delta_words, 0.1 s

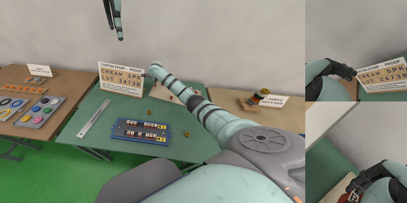R 33 504 596, 0 100 0, 18 1 98, 13, tips 13 26 104, 21 51 106, 6 52 105. L -101 101 346, 0 100 0, 39 0 -92, 81, tips 13 10 103, 20 -89 104, 5 -89 105. Base. Head -23 47. Camera 571, 2 77 63, 100 -3 0

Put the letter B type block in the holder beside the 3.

R left 15 up 32 near 32 tipnear 1 ccw 15 tipleft 2 close 13t501513496i498492497m500494498 L right 0i500500500m500500500 B500500500
